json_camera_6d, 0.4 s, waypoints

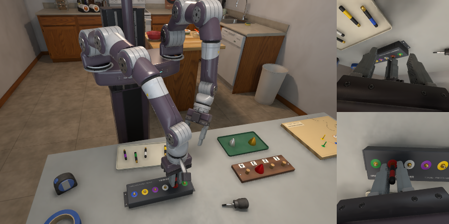R 25 252 708, -2 83 56, -89 24 -39, 19. L 98 115 804, -29 96 6, 86 28 -43, 64. Camera 672, 3 -82 -57
{"right": {"position": [0.025, 0.252, 0.708], "rotation": [0.457, 0.509, -0.729, -0.889, 0.243, -0.388], "gripper": 0.019}, "left": {"position": [0.098, 0.115, 0.804], "rotation": [0.431, 0.070, 0.900, 0.856, 0.285, -0.432], "gripper": 0.064}}

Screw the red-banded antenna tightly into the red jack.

{"right": {"position": [0.025, 0.252, 0.708], "rotation": [0.455, 0.511, -0.730, -0.890, 0.243, -0.385], "gripper": 0.000}, "left": {"position": [0.099, 0.115, 0.804], "rotation": [0.431, 0.070, 0.900, 0.856, 0.284, -0.432], "gripper": 0.064}}
